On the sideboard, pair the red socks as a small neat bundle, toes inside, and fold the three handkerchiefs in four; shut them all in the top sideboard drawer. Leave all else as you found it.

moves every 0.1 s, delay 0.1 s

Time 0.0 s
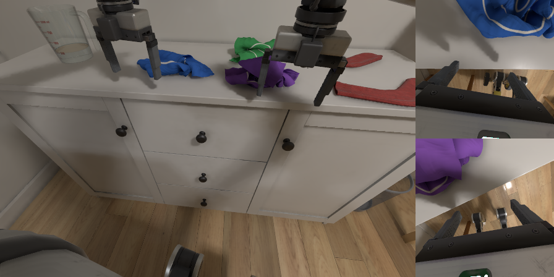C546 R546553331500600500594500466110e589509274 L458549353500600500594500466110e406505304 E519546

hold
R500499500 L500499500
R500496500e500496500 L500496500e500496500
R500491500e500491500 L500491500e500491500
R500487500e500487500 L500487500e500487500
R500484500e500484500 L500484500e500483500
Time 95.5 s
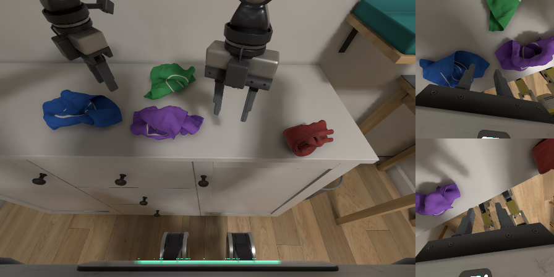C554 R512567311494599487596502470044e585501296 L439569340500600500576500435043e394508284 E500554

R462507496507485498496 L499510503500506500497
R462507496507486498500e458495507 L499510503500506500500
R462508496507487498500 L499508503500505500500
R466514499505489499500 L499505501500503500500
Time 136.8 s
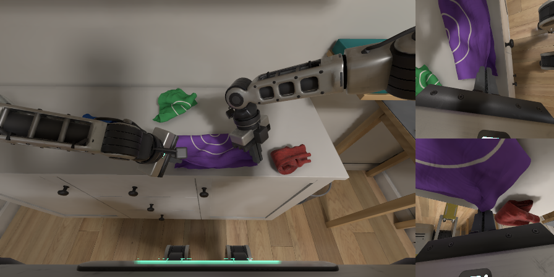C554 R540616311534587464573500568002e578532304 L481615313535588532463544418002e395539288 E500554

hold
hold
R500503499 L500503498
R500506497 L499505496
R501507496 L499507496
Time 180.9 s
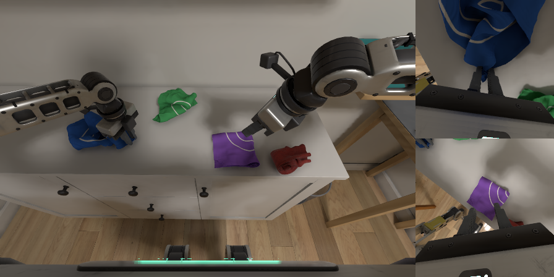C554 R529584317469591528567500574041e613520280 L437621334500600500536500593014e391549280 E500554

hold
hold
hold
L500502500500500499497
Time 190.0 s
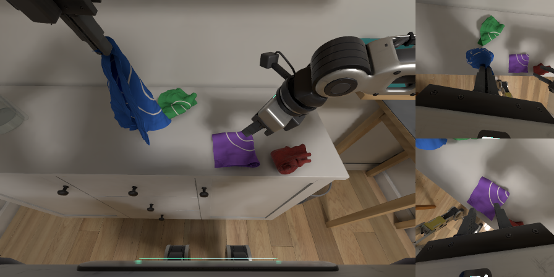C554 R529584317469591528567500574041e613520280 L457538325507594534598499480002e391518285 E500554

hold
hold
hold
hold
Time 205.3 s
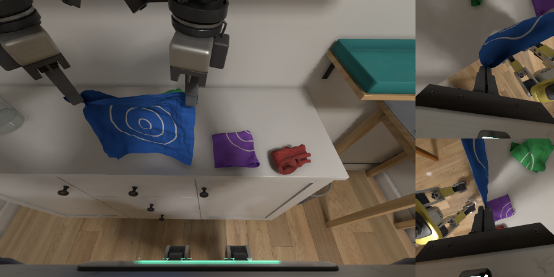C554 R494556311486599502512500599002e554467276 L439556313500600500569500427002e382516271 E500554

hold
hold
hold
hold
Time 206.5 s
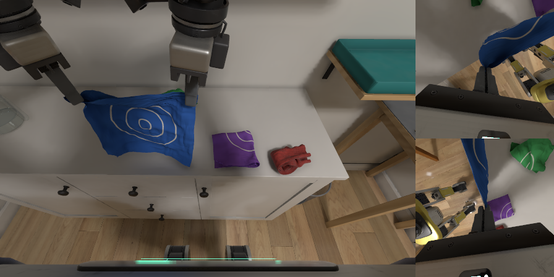C554 R494556311486599502512500599002e554466276 L439556313500600500569500428002e382516271 E500554

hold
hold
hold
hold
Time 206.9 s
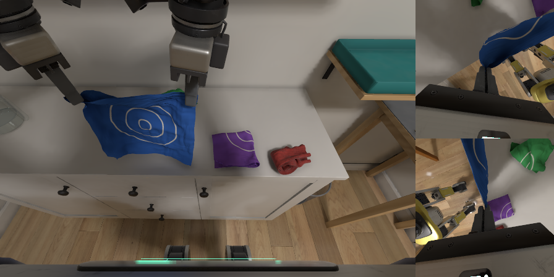C554 R494556311486599502512500599002e554466276 L439556313500600500569500428002e382516271 E500554

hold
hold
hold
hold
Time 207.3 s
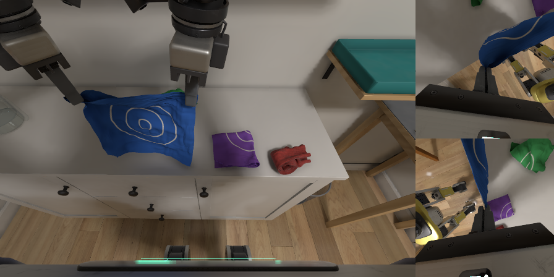C554 R494556311486599502512500599002e554466276 L439556313500600500569500428002e382516271 E500554

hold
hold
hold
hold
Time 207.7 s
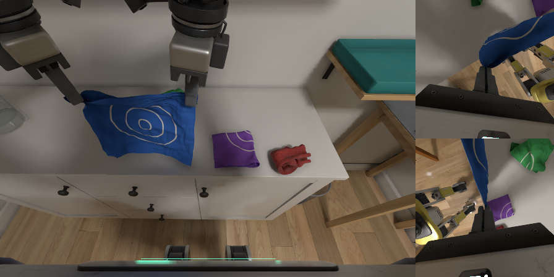C554 R494556311486599502512500599002e554466276 L439556313500600500569500428002e382516271 E500554

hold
R499505491500497500500 L499506491499500501500e497500495
R499510483500494500500 L499512482498500502500e494502491
R499512479500492500500 L499515477498500502500e495504491
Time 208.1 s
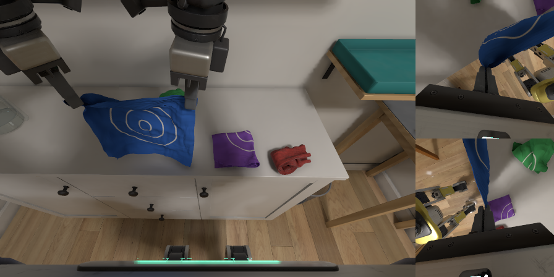C554 R493558308486599501509500600002e554466275 L438558310499600499569500428002e381516270 E500554

R498511478500492500500 L500515478498500502500e496503492
R498511479500493500500 L500515478498500502500
R498512479500493500500 L500514478498500502500
R499512479500492500500 L500514478498500502500
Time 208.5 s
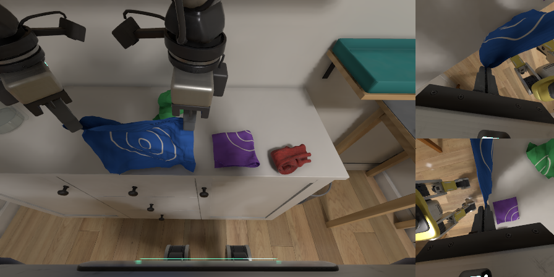C554 R493562300486599500498500600002e553466274 L438564301496600497569500428002e379518266 E500554

R499512480500492500500 L499515480498501502500
R499516488500493500500 L499519487497501503500
R499521496500494500500 L500523495497500503500
R500524500499495500500 L500525500497500503500
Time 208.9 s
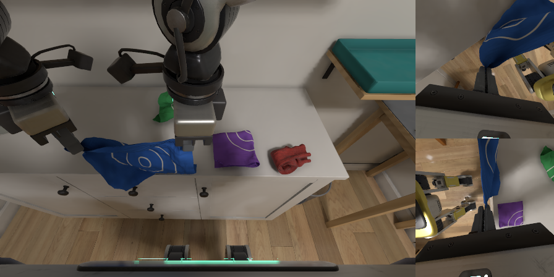C554 R492569293486599499487499599002e551466275 L438572294492599493569500427002e378520265 E500554

R500524501499495500500 L500525500497500502500
R500524500500494500500 L500524499497500502500
R500523501501494500500 L500524500498500503500
R501517507500496500500 L500518507499500502500
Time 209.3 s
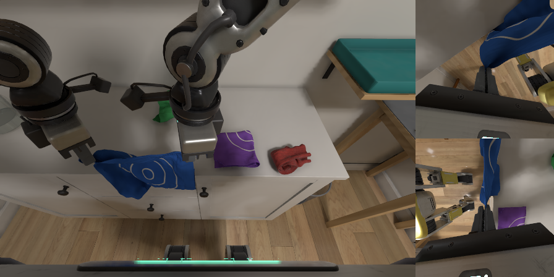C554 R492579293487599497479500598002e546470280 L438582293489599489569499428002e379523268 E500554

R501511514500497500500e502512515 L500511513
R501508516500497500500 L501507517
R500507517500497500500 L501507517
R500507517500497500500 L500508517
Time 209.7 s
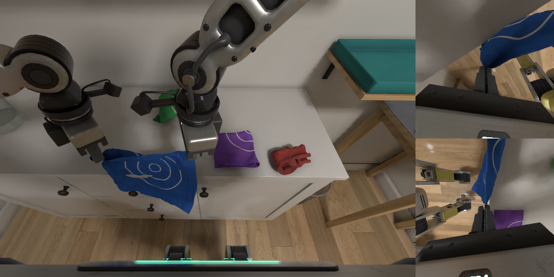C554 R492585298487599496474500597002e545476285 L438588299488598488569500428002e381525272 E500554

R501508516500498500500 L500508517
R501508516501498500500 L500508517
R500507516501497500500 L500507517
R500507516500497500500 L500507517
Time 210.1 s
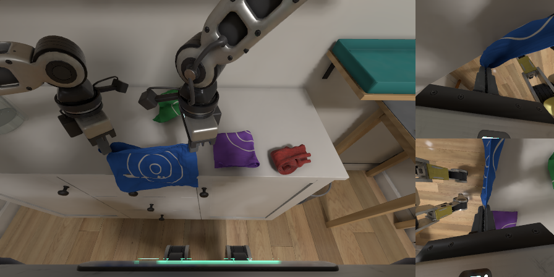C554 R493588306487599496471500596002e546480290 L438591306488598488569500428002e384526276 E500554

R501508516500497500500 L500508517e507499509
R501508517500497500500 L500508517
R500507517500497500500 L501507517
R500505517 L500506517
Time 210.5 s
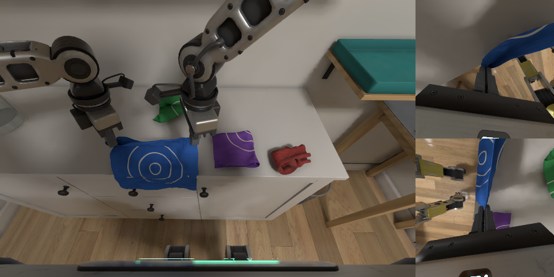C554 R493591313487599495466500594002e547486294 L438595314488598488569500428002e387527280 E500554

R501504518500499500500 L500503517
R501503518 L501502517
R501503518500499500500e507514508 L501503517
R500502518e510517510 L500503518
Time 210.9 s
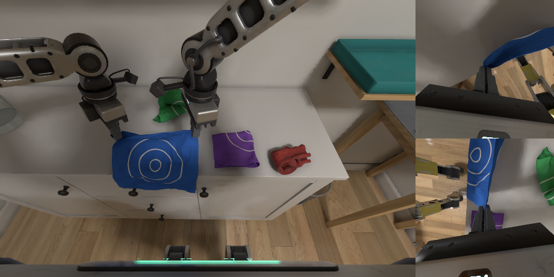C554 R493593320487599495465500594002e548491297 L439596321488598488569500428002e390528283 E500554

R500502519500499500500e510519510 L500503518
R500503519501499500500e509519509 L500503518
R500503519e508520509 L500503517
R501503519500499500500e507519508 L501502517
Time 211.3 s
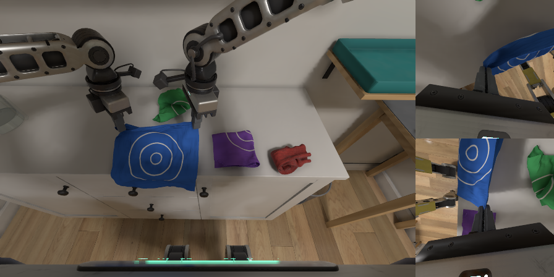C554 R493594328487599495464500593002e552498301 L439597329488598488569500428002e393528287 E500554

R501503519e503516506 L501502517
R500503518500499500500 L500503518
R500503518 L500503518
R500503518501499500500 L500503517
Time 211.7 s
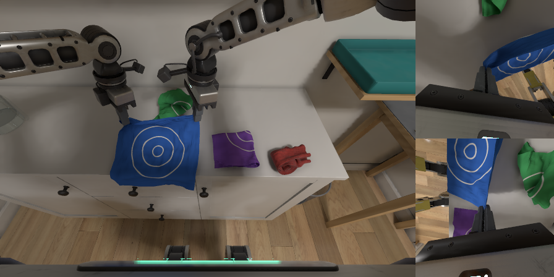C554 R494595336488599495463500593002e554506304 L439599336488598488569500428002e397529291 E500554

R500503518 L500503517
R500502519500499500500 L500503517
R500502518 L500503516
R500502511500499501500 L500502510
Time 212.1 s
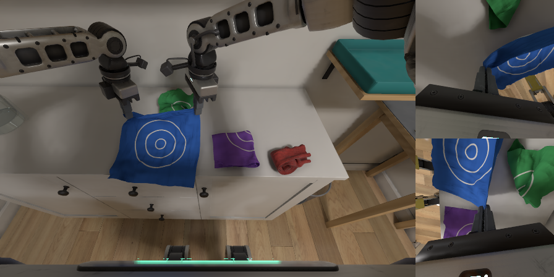C554 R494596344488599495462500592002e551511305 L439600344488598488569500428002e402530294 E500554

L500500504
hold
hold
hold
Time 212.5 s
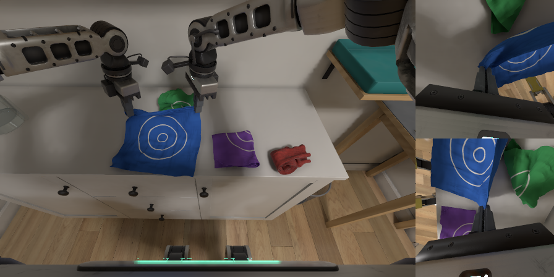C554 R494597346487599495461500592002e551513306 L439600345488599488569500428002e404531296 E500554

R501500506 L500500502
R501500511500500501500 L500500504
R500501513 L500500506
R500502513499500501500 L500500506
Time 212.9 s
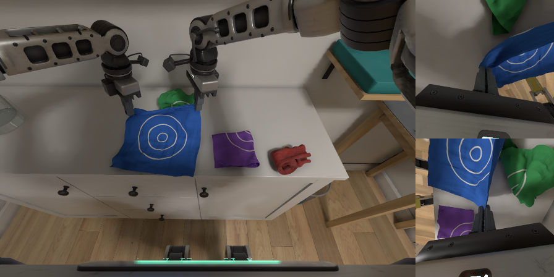C554 R494597349486599494461500592002e550515306 L439600347488599488569500428002e404531296 E500554

R500501513499500502500 L500500506
R500501512 L500501505
L500500503
R500500502 L500500501
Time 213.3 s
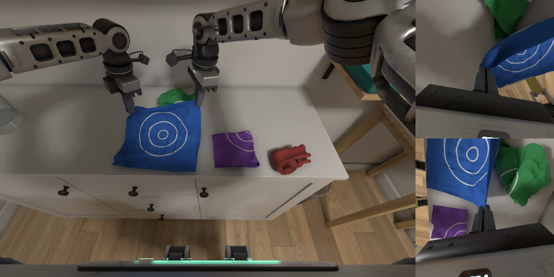C554 R494598354484599493461500592002e548519306 L439600349488598488569500428002e406531297 E500554

hold
hold
hold
Re504508502
Re508514502 Le501498500
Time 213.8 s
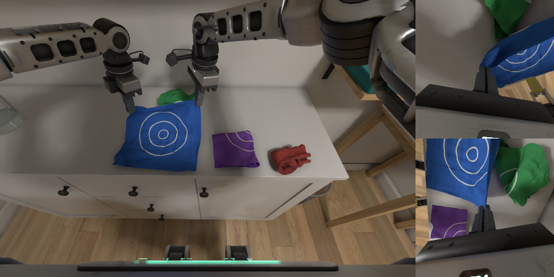C554 R494597354484599494461500592002e548520306 L440600349488599488569500428002e406531297 E500554

Re510517502
R500500500e509518502
Re507518501 Le500499499
Re505518500
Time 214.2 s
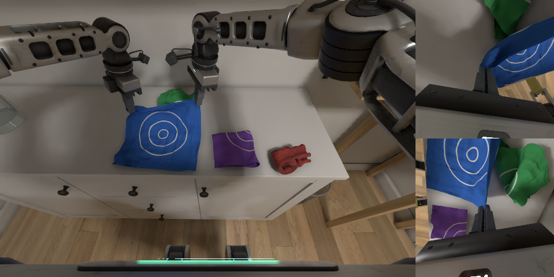C554 R494597354484599494461500592002e551527307 L440600349488599488569500428002e406531297 E500554

Re505519499
Re503519499
Re501519498
Re500520497
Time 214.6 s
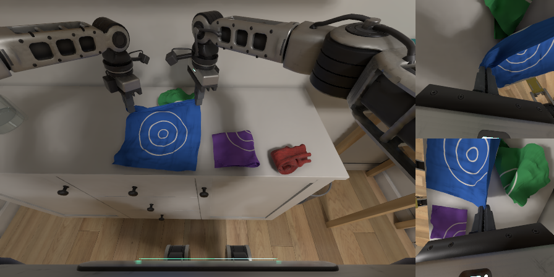C554 R494597354484599494461500592002e553534307 L440600349488599488569500428002e406531297 E500554

Re498520497
Re497520496
Re495519496
R500500499e496518495
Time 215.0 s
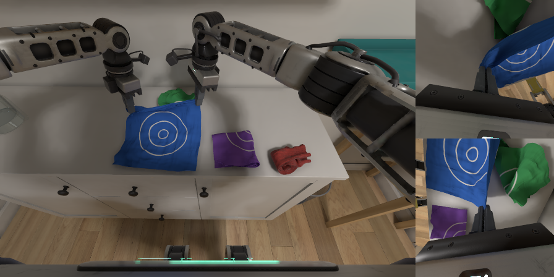C554 R494597354484599493461500592002e552543305 L440600349488599488569500428002e406531297 E500554

R500501494501499501500e505515496 L499500496499501501500
R499501489503500501500 L498501493
R499500487503500501500 L498501492499500501500
R499500486503500501500 L498501492499500502500
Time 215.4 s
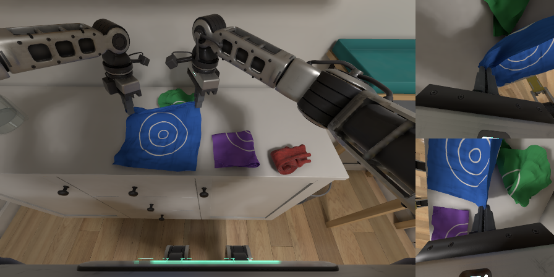C554 R494598351483599496461497592002e554549304 L439600347487598487568500427002e406531297 E500554

R499501486503500501500 L498501492498501502500
R499501486502500501500 L499500492
R499500487502500502500 L498501492499501501500
R499500486503500502500 L498501492499501502500
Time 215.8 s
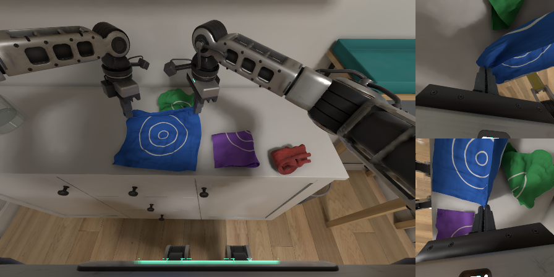C554 R493598345482598500461493592002e560553303 L438601344485598486568500427002e404531296 E500554

R500501486503500501500 L498501492498500502500
R500501487503500501500 L498501491
R499503487504500500500 L498503490498501501500
R499505486505501500500 L498504489498501502500
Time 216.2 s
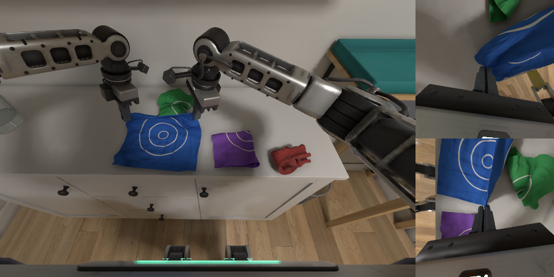C554 R493598340480598505462487592002e565556301 L438601340483597484568500426002e403531295 E500554

R499506486506501499500 L498505489498501503500e499499499
R499506486506500499500 L498505488498501503500e497498498
R499506486506500499500 L497506488498500502500e497499498
R500506486506501499500 L497505488498500502500
